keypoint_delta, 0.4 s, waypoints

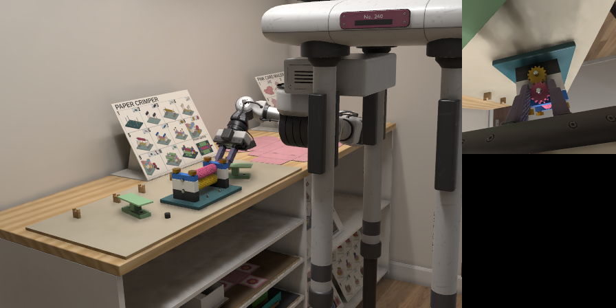R -49 437 1662, -39 72 -58, 82 -1 -57, 29. Base. Camera 1381, -1 23 97, 100 4 0

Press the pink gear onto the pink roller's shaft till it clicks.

R496499493523500483475501516 B500500500
